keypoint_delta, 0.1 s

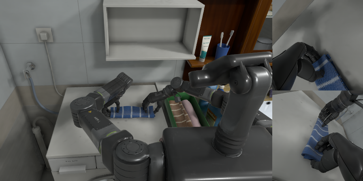R 107 766 882, -19 98 -1, -98 -19 -4, 33, tips 15 23 124, 21 71 125, 4 71 125, -12 71 122, -28 73 109. L -105 765 872, 21 98 1, 98 -21 3, 32, tips 15 -23 124, 21 -71 125, 4 -70 125, -12 -70 122, -28 -72 109. Base. Camera 786, 2 58 82, 100 -3 0

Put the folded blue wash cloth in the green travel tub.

R502502500489498501502499501t500503500i500497500m500495500r500495500l500495500 L498501500498499498513499499t500496500i500504500m500505500r500505500l500505500 B500500500
